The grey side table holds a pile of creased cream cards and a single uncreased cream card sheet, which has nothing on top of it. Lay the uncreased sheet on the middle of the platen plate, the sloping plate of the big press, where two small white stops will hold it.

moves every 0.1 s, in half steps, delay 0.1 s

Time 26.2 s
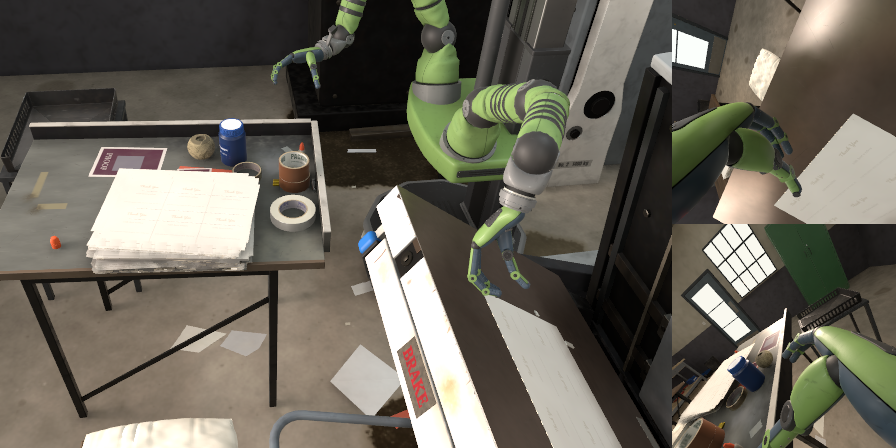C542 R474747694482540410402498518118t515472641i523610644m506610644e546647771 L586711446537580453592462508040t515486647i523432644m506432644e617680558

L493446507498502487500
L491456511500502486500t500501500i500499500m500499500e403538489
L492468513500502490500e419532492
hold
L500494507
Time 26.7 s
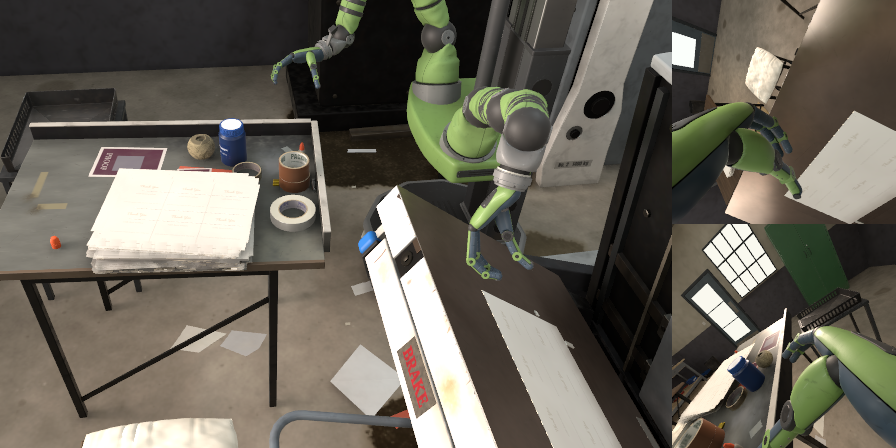C542 R474747694482540410402498518118t515472641i523610644m506610644e546647771 L584701447543576452589454506043t515488647i523430644m506430644e601686555

hold
hold
hold
L502496503
hold
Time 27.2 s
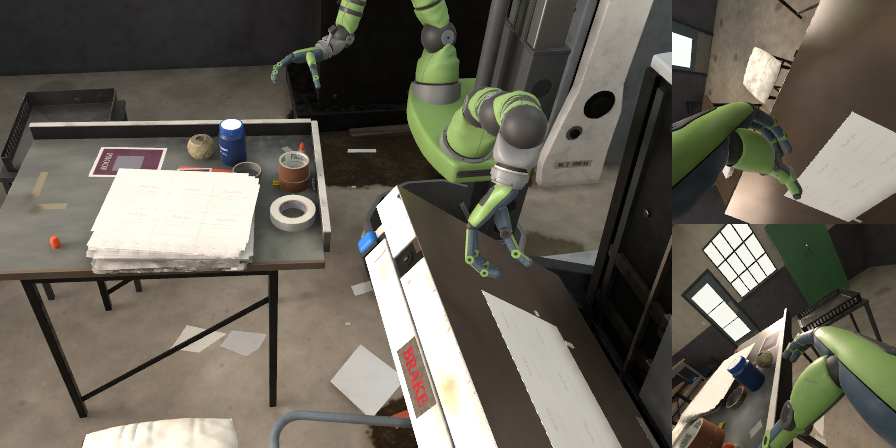C542 R474747694483540410402498518118t515472641i523610644m506610644e546647771 L584701448544576452588453506043t515488647i523430644m506430644e598687555

hold
hold
hold
hold
hold
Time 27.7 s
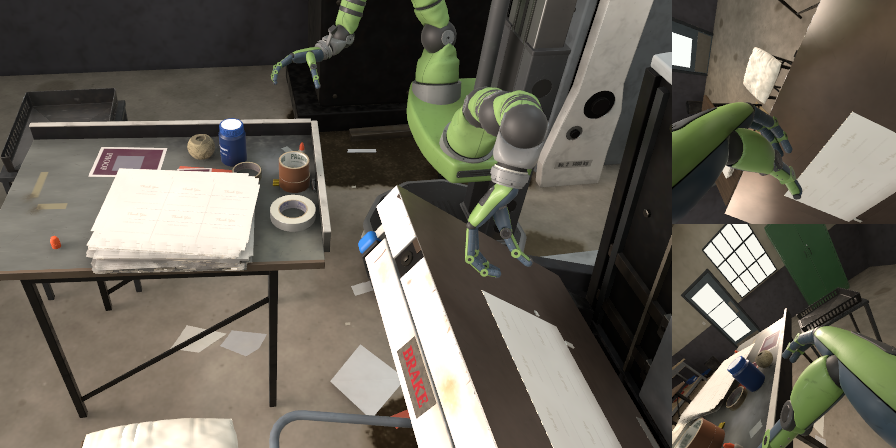C542 R474747694483540410402498518118t515472641i523610644m506610644e546647771 L584701448544576452588453506043t515488647i523430644m506430644e598686555

hold
hold
hold
hold
hold
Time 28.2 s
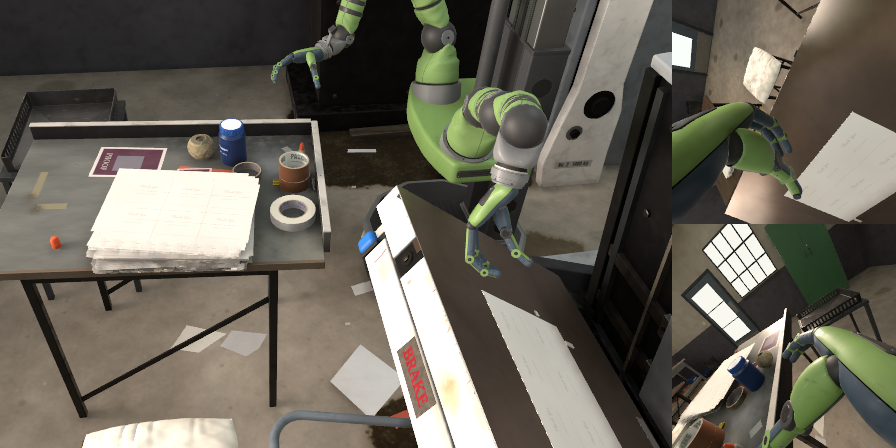C542 R474747694483540410402498518118t515472641i523610644m506610644e546647771 L584701448544576452588453506043t515488647i523430644m506430644e598686555

done
